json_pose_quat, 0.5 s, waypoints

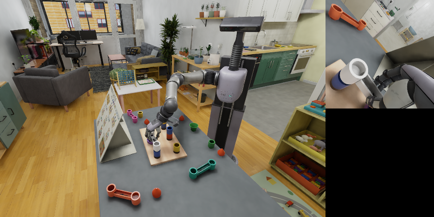R 656 -255 92, 0 -1 -100, 75 -66 0, 17, tips 13 23 104, 21 52 106, 5 53 105, -9 36 47. Base. Camera 1173 123 636, -74 -46 -49, -52 85 0
{"arm": {"position": [0.656, -0.255, 0.092], "rotation": [0.003, 0.912, 0.411, -0.002], "gripper": 0.017, "thumb": [0.013, 0.023, 0.104], "index": [0.021, 0.052, 0.106], "middle": [0.005, 0.053, 0.105], "ring": [-0.009, 0.036, 0.047]}, "base": [0.000, 0.000, 0.000]}

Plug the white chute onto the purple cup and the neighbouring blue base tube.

{"arm": {"position": [0.656, -0.256, 0.088], "gripper": 0.002, "thumb": [0.015, 0.041, 0.099], "index": [0.019, 0.042, 0.102], "middle": [0.005, 0.045, 0.102]}}
